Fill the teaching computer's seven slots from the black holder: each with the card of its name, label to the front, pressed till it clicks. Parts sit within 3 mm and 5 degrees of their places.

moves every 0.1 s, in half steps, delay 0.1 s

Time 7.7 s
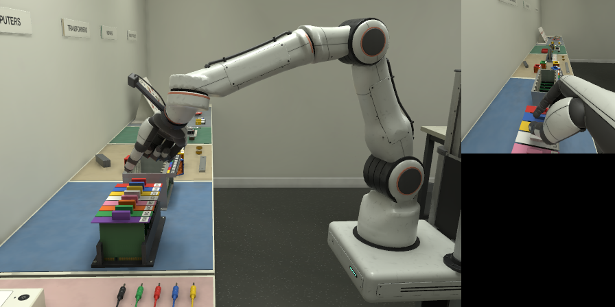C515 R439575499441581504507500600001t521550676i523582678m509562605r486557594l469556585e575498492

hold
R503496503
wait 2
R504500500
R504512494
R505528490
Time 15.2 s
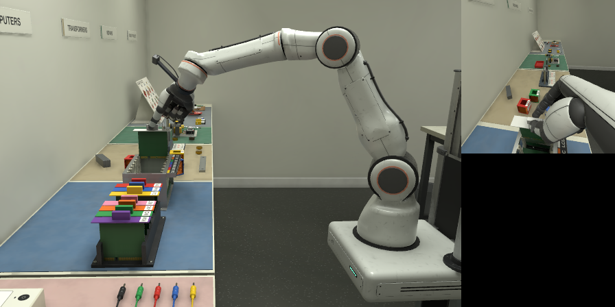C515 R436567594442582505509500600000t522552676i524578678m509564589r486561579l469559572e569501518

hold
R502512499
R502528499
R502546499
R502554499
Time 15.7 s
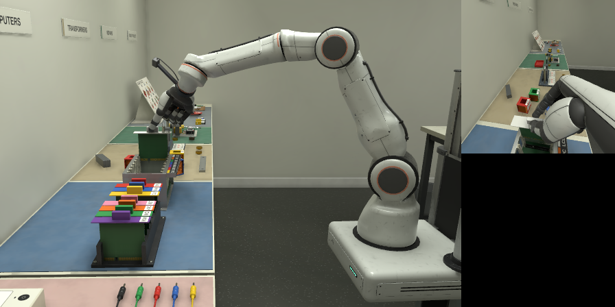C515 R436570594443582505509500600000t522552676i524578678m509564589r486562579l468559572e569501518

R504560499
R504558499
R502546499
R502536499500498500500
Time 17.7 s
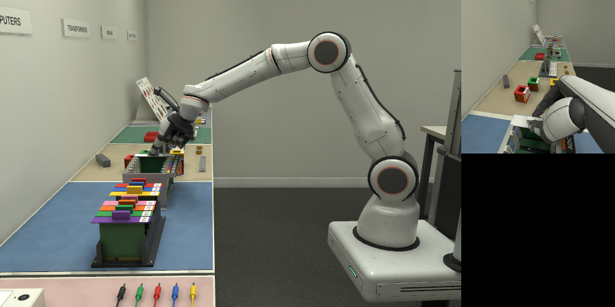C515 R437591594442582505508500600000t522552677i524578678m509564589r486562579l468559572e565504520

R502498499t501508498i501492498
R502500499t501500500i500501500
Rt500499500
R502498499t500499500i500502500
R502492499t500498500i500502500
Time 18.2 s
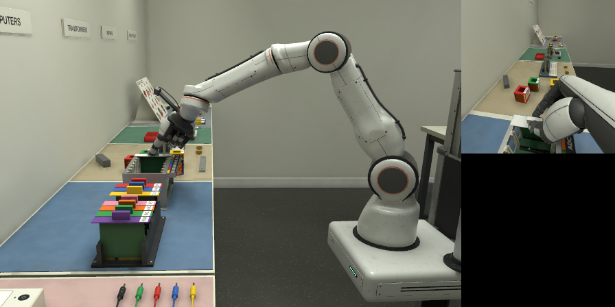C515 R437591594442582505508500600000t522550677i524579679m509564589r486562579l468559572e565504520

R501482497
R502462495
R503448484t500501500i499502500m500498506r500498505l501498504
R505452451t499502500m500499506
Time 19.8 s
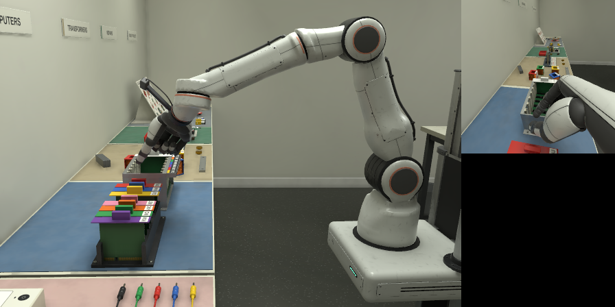C515 R439579532442581505508499600000t521550677i523583679m509562605r486557594l470556584e576496500

R506500395
R506500395
R506502395
R508502395
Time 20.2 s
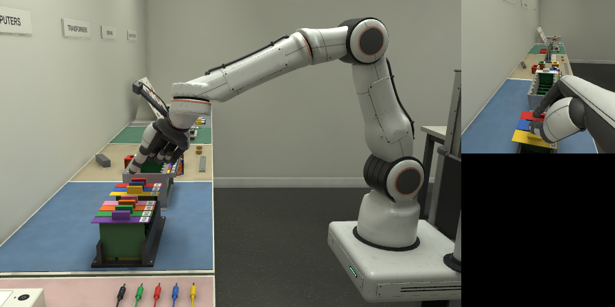C515 R440579508442581505508499600000t521550677i523583679m509562605r486557594l470556584e575497494

R507504397498498501500
R506514406
R506526419
R505538449
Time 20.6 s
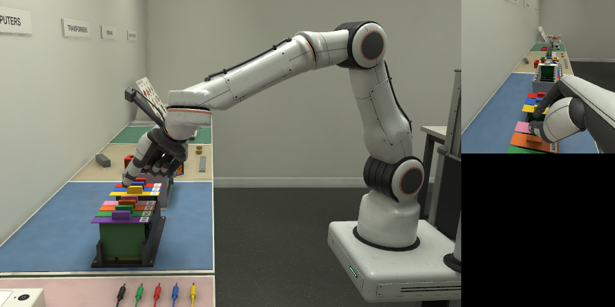C515 R441581484441581505508499600000t521550677i523583679m509562605r486557594l470556584e572500487

R501540480
R500536500
R501530504
R501516504
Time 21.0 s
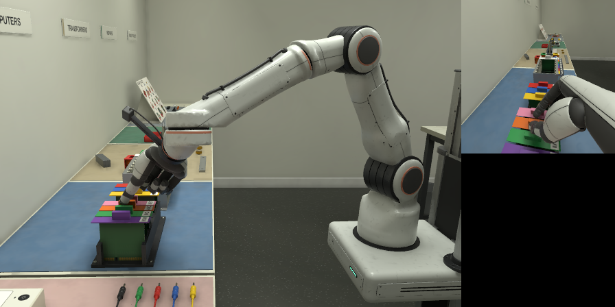C515 R441590479441581505508500600000t521550677i523583679m509562605r486557594l470556584e568502483

R503504501
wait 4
R501498504t500499499
hold
R501498504t500499500
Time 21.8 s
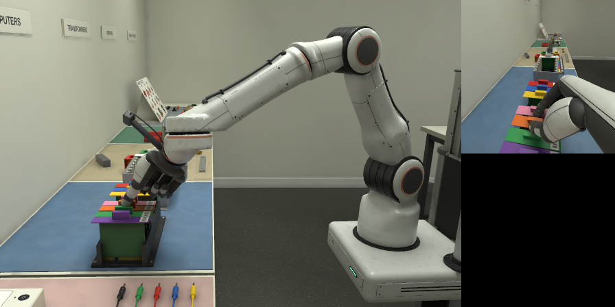C515 R441591479441581504507500600000t521551677i523583679m509562605r486557594l470556584e568502483

hold
hold
hold
Rt500505500i500494500
hold
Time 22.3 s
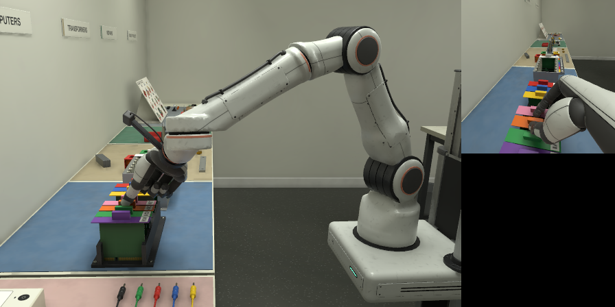C515 R441591479441581504507500600001t521550677i523582679m509562605r486557594l470556584e568502483

Rt500505500i501493499
Rt500505498i501493497m500500499r500500499
Rt501511496i502488495m500500496r500500496l500500497
Rt502516494i503484494m500499495l501500496
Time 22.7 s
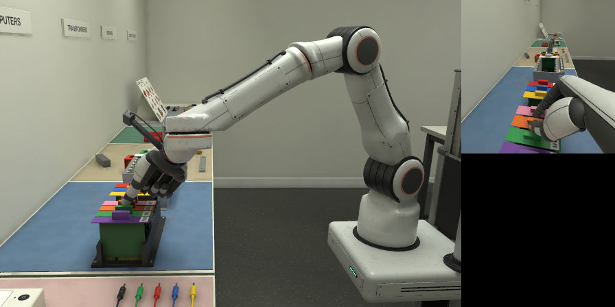C515 R441591479441581504507500600000t521552677i523579679m509562605r486557594l470556584e568502483

R503488501m500500495r500500496
R503470501t501515495m500500495r500500496l501501496
R503442501m500500496r500500496
R503420503m500500496r500501496l500501497
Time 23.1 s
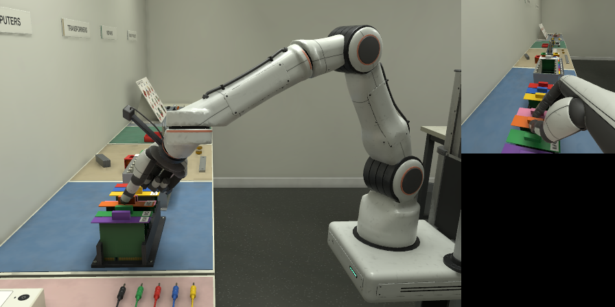C515 R441587479441581504507500600000t522553676i523579678m509562598r486557588l470557579e569502484

R503402503m500500496r500501496l500501497
R503396503m500500496r500501496l500501497
R500396511m500500496r499501496l500501497
R499404526
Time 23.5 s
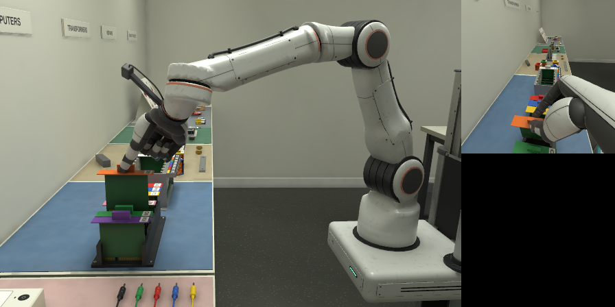C515 R441569479441581504507500600000t521553676i523579678m509562593r486558583l470558575e573499486

R498428552m500502498r499502498l500501498
R498456582
R497482601
R495492606t502515495m500501499r500502499
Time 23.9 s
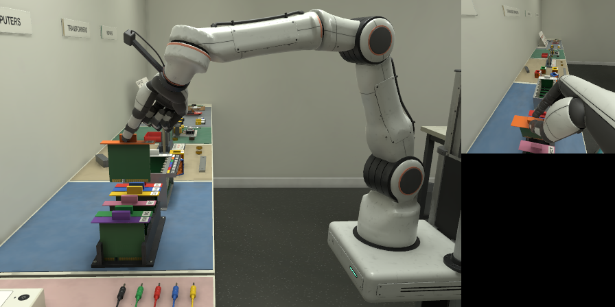C515 R441553493442581504507500600000t521553676i523579678m509564590r486559580l469559573e577497491

R497496606
R497498606
R499498605
R498500603
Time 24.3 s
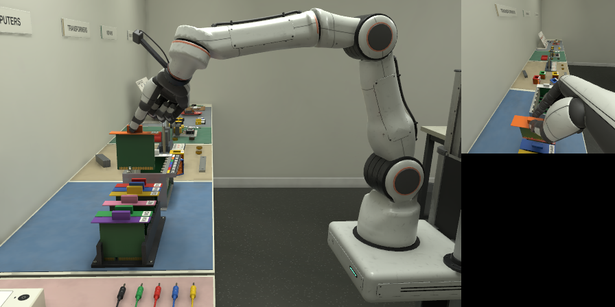C515 R439553516442581503507501600000t522553676i523579678m509564589r486561580l469559572e581495497

R497498606
R497496606
R497498606
R495498606
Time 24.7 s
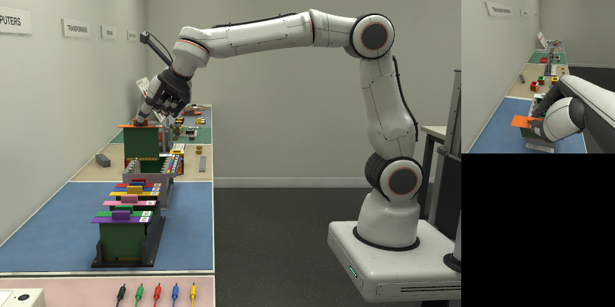C515 R439553540442581503507501600000t522553676i523579678m509564589r486561580l469559572e582494502

R496498604
R496498604503502501500
R496498604
R496500604
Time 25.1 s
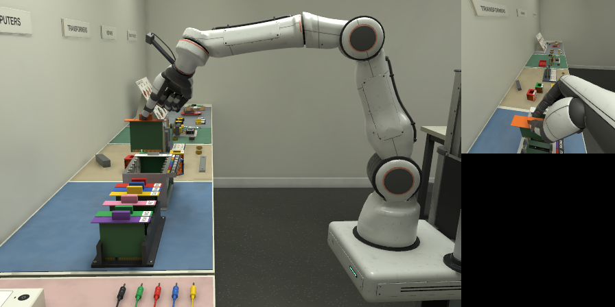C515 R438553563442581504507501600000t522553676i523579678m509564589r486561580l469559572e579495507

R496508599
R497522591
R497532567
R498534535
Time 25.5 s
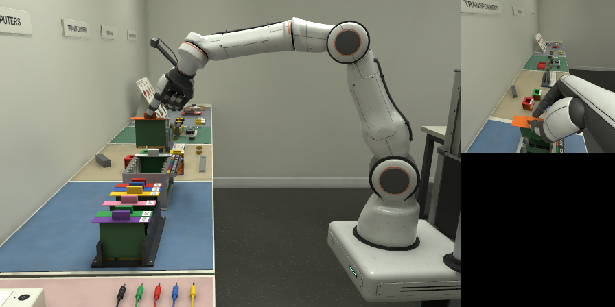C515 R437555582442581504507501600000t522553676i523579678m509564589r486561580l469559572e574498513

R500526511
R503512501
hold
hold
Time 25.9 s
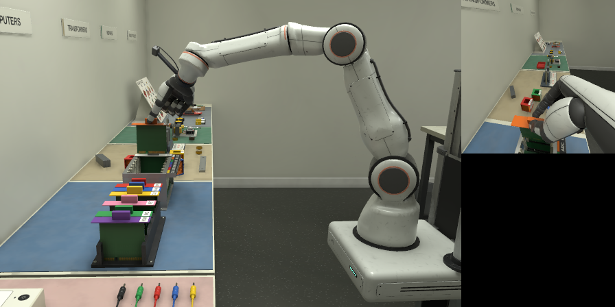C515 R437561587442581504507500600000t522553676i523579678m509564589r486561580l469559572e573499515

hold
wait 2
R501496497
hold
hold
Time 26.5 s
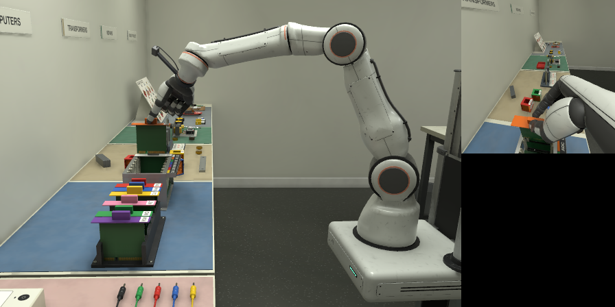C515 R436561587441581504508500600000t522553676i523579678m509564589r486561580l469559572e573499515

hold
R504508499500502500500
R504516499500504500500
R501518497
R501516497
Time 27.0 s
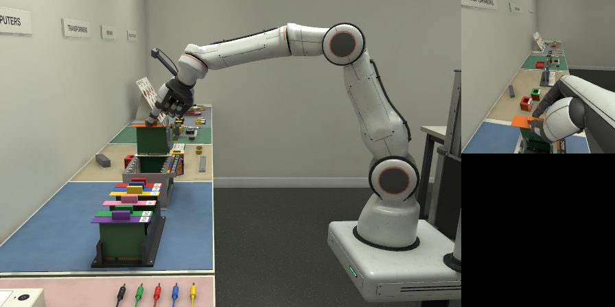C515 R437563587442581505509500600000t522553676i523579678m509564589r486561580l469559572e572499515

R502518499
R502516499
hold
hold
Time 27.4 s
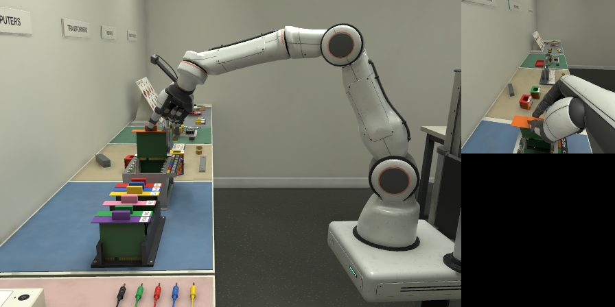C515 R436567587442581505509500600000t522553676i523579678m509564589r486561580l469559572e571499515

R504496499
hold
R502500499t503515495i502485495
R502512499
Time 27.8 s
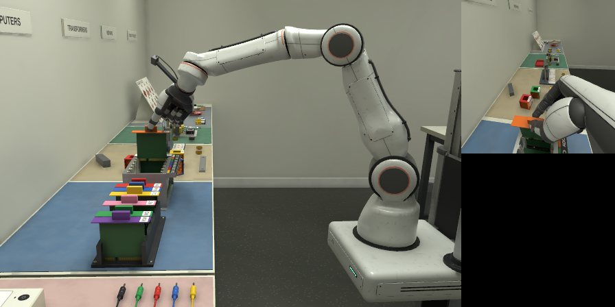C515 R436568587442581505509500600000t522553676i523579679m509564589r486561580l469559572e571499515

R502528499
R502544499502500499500
R504554499506502500500
R503560497511500502500
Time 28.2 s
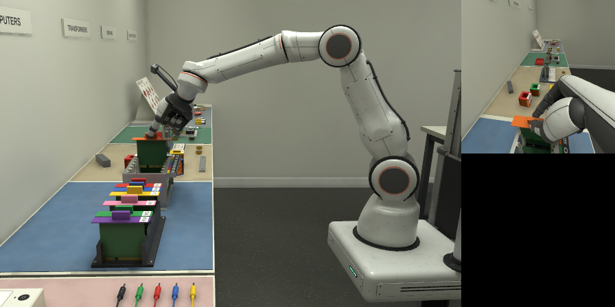C515 R436574587442581506509499600000t522553676i523579679m509564589r486561580l469559572e570500515

R503560497513500501500
R504548499511500502500
R502538499507500502500
R502528499504500500500
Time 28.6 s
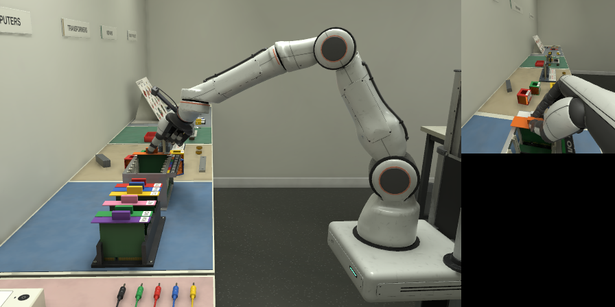C515 R437587586441580513509490599000t522553676i523579679m509564589r486561580l469559572e567502515

R502526499
R503522501
R503530501
R501540502
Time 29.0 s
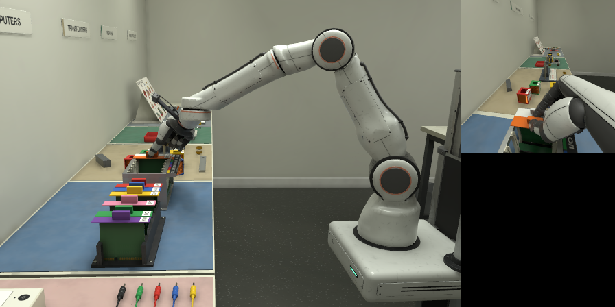C515 R437591586440579514509489599000t524554676i523579679m509564589r486561580l469559572e566502515

R501546502t498513496i502484494
R501546502
R499542503498502494500
R499526503
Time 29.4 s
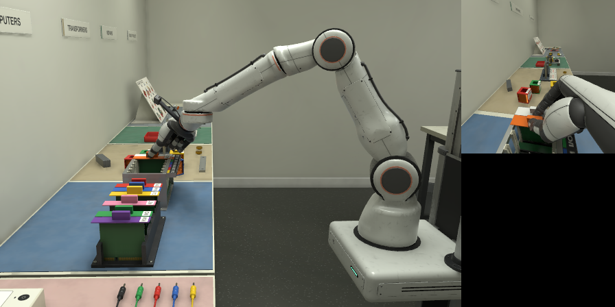C515 R437591586439578514509489599000t526555675i523580679m509564589r486561580l469559572e565502515

R500512504
R500500504
R499492503
R501492502
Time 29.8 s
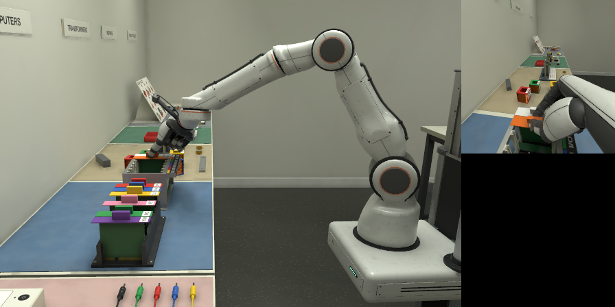C515 R437591586441580514509489599000t524554676i523580679m509564589r486561580l469559572e566502515

Rt500513496
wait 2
R501496502t500507498i501492497
R501498502t499500500i500499500
Rt500499500i500501500
R501496504t500498500i500501500
R501490502i500502500
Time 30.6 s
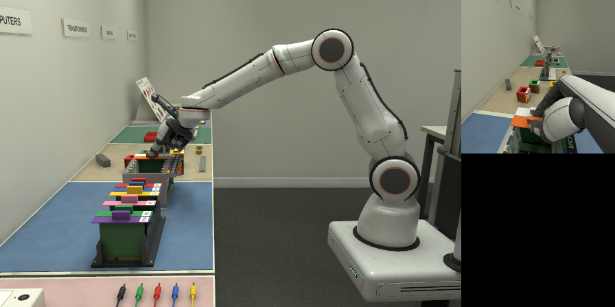C515 R437591586441580514509489599000t523553676i523581679m509564589r486561580l469559572e566502515

R502482499
R502460495
R503446486
R505452451i500502500m500500503r500498503l500499502
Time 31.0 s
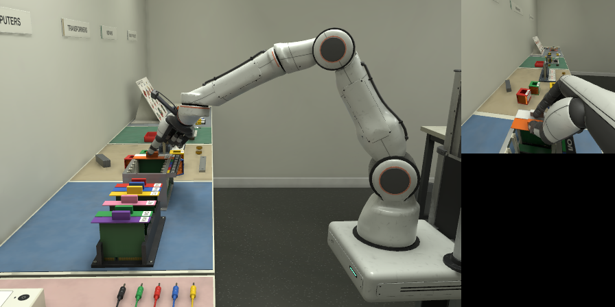C515 R437587586441580514509489599001t523551676i523582679m509564589r486561580l469559572e567502515

R507468416498500501500t499500500i500501499m500498509r500495505l501497508
R506484395m500499506r500498508l500498505
R508496395497500499500m499499509r500499505l502497505
R507500393496498500500m499501505r500500503l501498504
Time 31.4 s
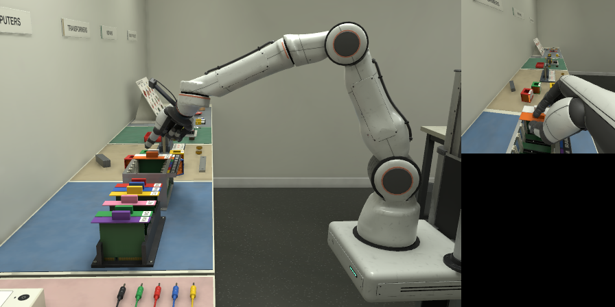C515 R437579571441579514510490599001t522551676i523583678m510563596r486557585l469557578e572498509

R508500395496498500500m500500503r500500503
R507502393495498498500m500500503r500500503l500500503
R507500393495498498500r500500503
R506500395496498500500t499499500r500500503l501501502
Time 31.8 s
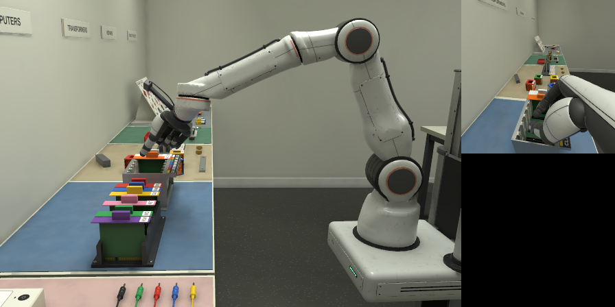C515 R438579550441580512509491599001t522551676i523583678m509563601r486557590l470555582e575497503

R506500395496498500500m500499502r500500503
R507502393493498498500
R508502395
R507500393496498500500
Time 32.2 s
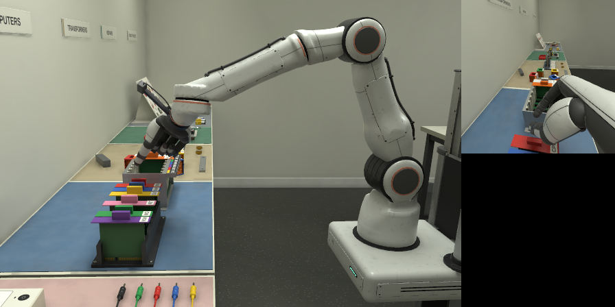C515 R439579524441580510509495599001t521550676i523583678m509562605r486557594l470555584e575497497

R506500395496498500500
R507500393495498498500
R508500395495498498500
R506500395496498500500
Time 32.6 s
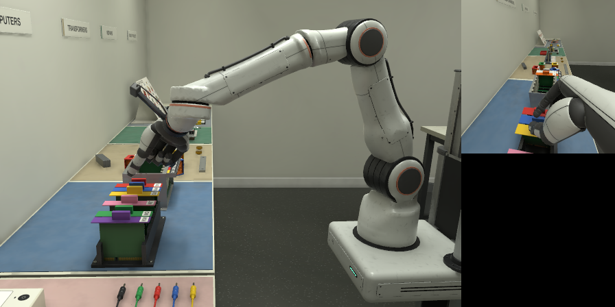C515 R440579500441581508509497600001t521550676i523583678m509562605r486557594l470556584e574498491

R506504395496498500500
R507516404496498500500
R506530419
R503540452
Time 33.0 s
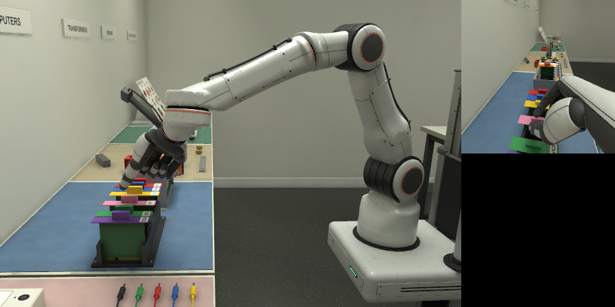C515 R441580478442581506508499600001t521550676i523583678m509562605r486557594l470556584e570501484

R501540485
R501536502
R501530504
R501516504
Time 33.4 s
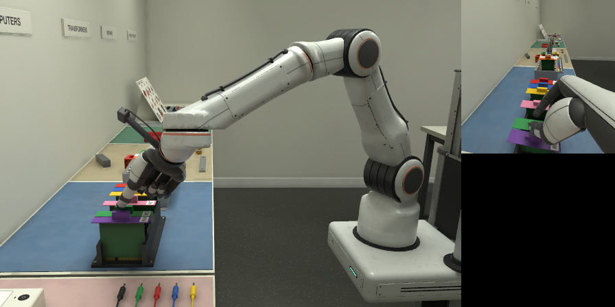C515 R441589471441581505508499600001t521550676i523583678m509562605r486557594l470556584e566504480

hold
R503498501
Rt500500501
Rt500501500i500498500
Rt500504500i500496500
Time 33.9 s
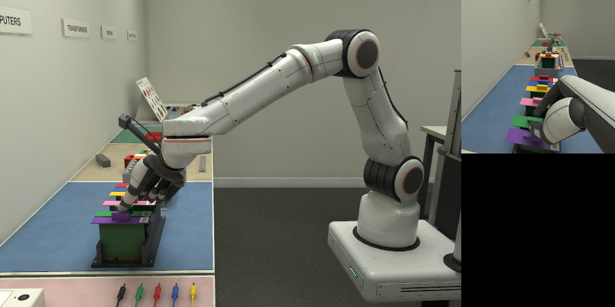C515 R441592471442581505507500600001t521551676i523583678m509562605r486557594l470556584e566504480

Rt500505500i500496500
Rt500499500i499500500
Rt500504498i501495498m500500499r500500499l500500499
Rt501510496i502489496m500500496r500500496l500500496
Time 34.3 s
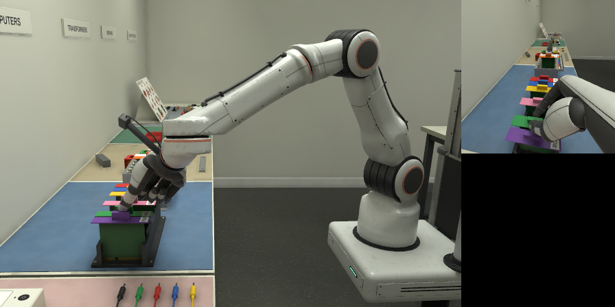C515 R441592471442581505507500600000t522552677i522581679m509562605r486557594l470556584e566504480

R501496502t501514495i502486495m500500495l501500496
R501480502m500500495r500500496l501501496
R503458501m500500495r500500496l501501496
R503430503m500500496r500500496
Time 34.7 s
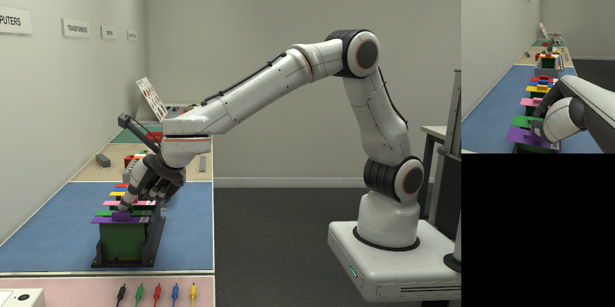C515 R441590471442581505507500600000t521553676i523579678m509562600r486557589l470556580e566504480

R503410503m500500496r500501496l500501497
R503398503m500500496r500501496l500501497
R502396506
R501400519m500500496r499501497l500501497
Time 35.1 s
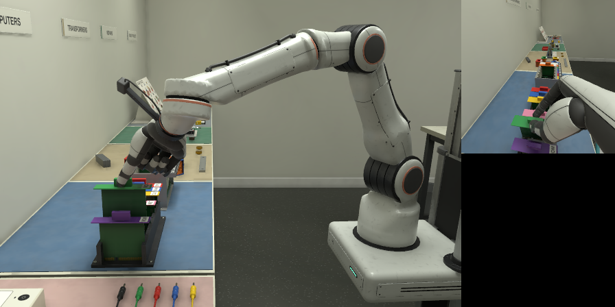C515 R442575471442581504507500600000t521553676i523579678m509562596r486557585l470557576e571501482

R499412539
R498440569m500501497r499502498l500501498
R497470595
R495490606
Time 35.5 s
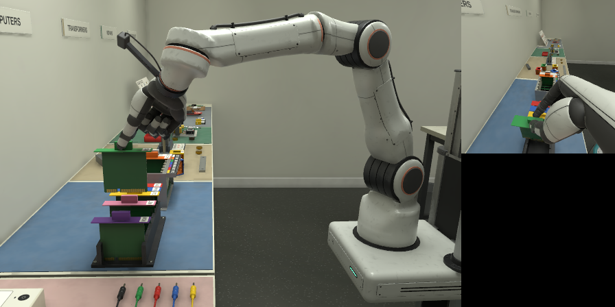C515 R441554479442581504507500600000t521553676i523579678m509563591r486558581l469559573e574498487

R497496606m500501499r500502499
R497498606
R497498606
R497498606
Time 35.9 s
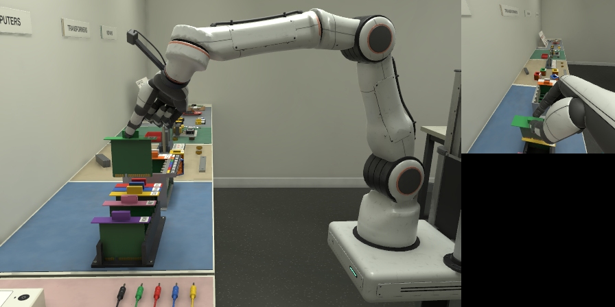C515 R440553503442581504507500600000t521553676i523579678m509564590r486561580l469559572e579496494

R499496605
R497498606
R497498606
R497498606503502501500
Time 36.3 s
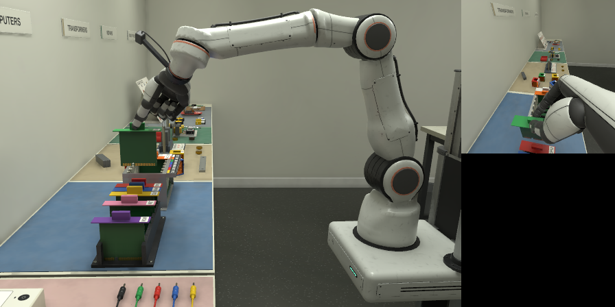C515 R439553523442581504507500600000t521553676i523579678m509565590r486561580l469559572e581495499

R497496606
R497498606
R497498606
R496500604
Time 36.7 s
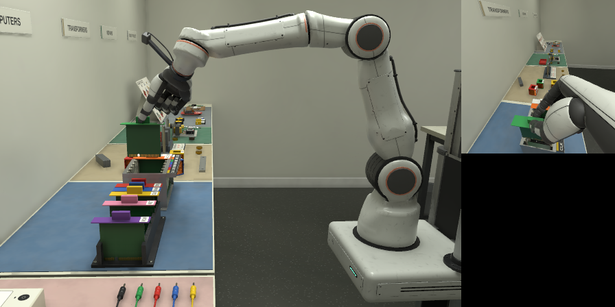C515 R438553549442581504507500600000t521553676i523579678m509565590r486561580l469559572e580495504

R496502604
R496514593
R497528582
R498536552
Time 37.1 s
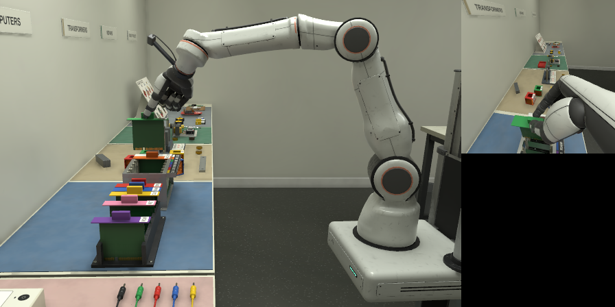C515 R437554569442581504507500600000t521553676i523579678m509565590r486561580l469559572e577497510

R499534522
R501520504
hold
hold
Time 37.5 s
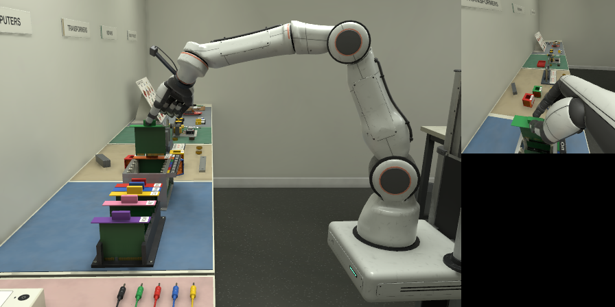C515 R437561579442581504507500600000t521553676i523579678m509565590r486561580l469559572e574498512

R502506499
R502516499503502501500
R502518499
R503516497
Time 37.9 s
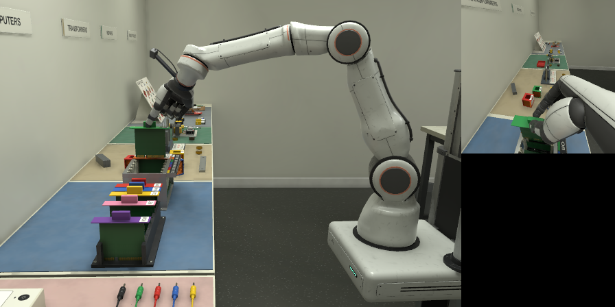C515 R437563579442581505508499600000t521553676i523579678m509565590r486561580l469559572e574498512

R502516499
R502514499
R503508501
hold
